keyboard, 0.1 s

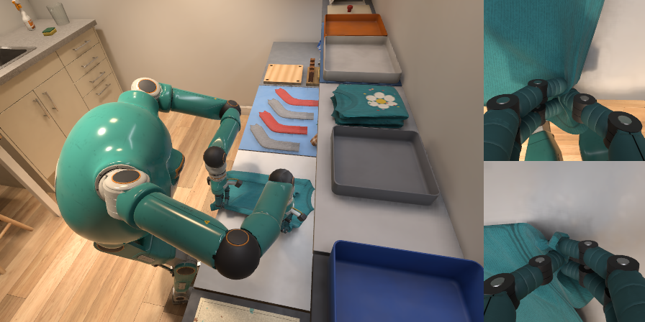R 89 828 493, 8 100 -2, -65 4 -76, 0, tips 0 -9 145, 12 3 146, -12 3 146. L -134 840 607, -1 100 -6, -21 -6 -98, 0, tips 0 5 146, 12 -6 146, -12 -7 146. Base. Camera 877, -5 71 70, 100 7 0

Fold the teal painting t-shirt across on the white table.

R> d1 r5 w4 k1 q2 l1 L> r2 w1 k1
